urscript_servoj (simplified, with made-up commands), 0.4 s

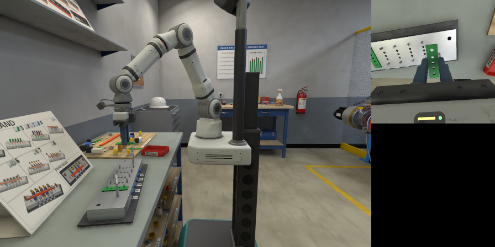R joints -47 25 107 0 49 40, 404 365 144, 0 0 -100, 12 -99 0, 21. Torso joints 527. Base. Camera 89 1102 347, 9 -98 -18, -100 -9 -2
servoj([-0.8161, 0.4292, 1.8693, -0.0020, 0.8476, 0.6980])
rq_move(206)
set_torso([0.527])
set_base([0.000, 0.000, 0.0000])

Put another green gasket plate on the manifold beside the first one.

servoj([-0.9596, 0.5611, 1.6356, 0.0068, 0.9482, 0.7965])
rq_move(232)
set_base([0.000, 0.000, -0.0002])
